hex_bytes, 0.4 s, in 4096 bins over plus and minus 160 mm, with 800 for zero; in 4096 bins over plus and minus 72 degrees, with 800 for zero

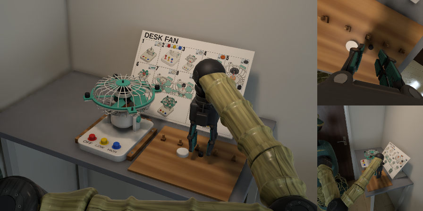R 154 663 959, 0 100 -1, 94 0 -33, 40. Camera 1543, 2 49 87, 100 -4 0

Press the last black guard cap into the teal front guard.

7F47EA917800800800C9C
